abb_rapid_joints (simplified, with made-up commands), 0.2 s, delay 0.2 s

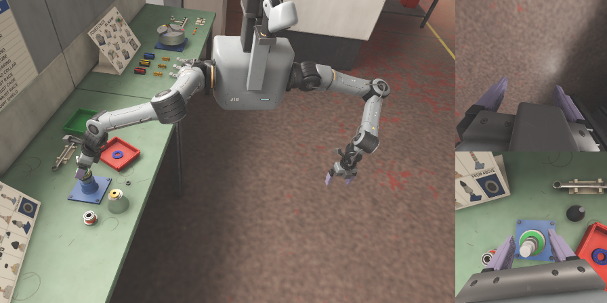R joints 106 9 112 107 37 -4 64, 295 -713 1044, 0 -48 -88, -100 0 0, 67. L joints -10 81 -11 119 -75 -18 116, 298 444 917, 0 0 -100, 0 -100 0, 94. Torso joints 498. Base. Camera 1147 -259 2043, -68 12 -72, 9 99 8
T_ROB_R: MoveAbsJ [106.3,9.4,111.5,106.6,36.8,-3.8,63.8], v10, fine, tool0;
T_ROB_R: g_MoveTo 66.7;
T_ROB_L: MoveAbsJ [-10.3,81.4,-11.0,118.8,-75.0,-17.7,116.5], v10, fine, tool0;
T_ROB_L: g_MoveTo 94.0;
Set_torso [498.2];
Set_base [0.0,0.0,0.0];

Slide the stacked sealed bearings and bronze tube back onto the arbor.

T_ROB_R: MoveAbsJ [113.0,6.8,105.4,108.8,40.0,2.2,59.9], v300, fine, tool0;
T_ROB_L: MoveAbsJ [-10.4,81.5,-11.0,118.8,-75.0,-17.6,116.5], v10, fine, tool0;
Set_base [0.0,-0.1,0.0];
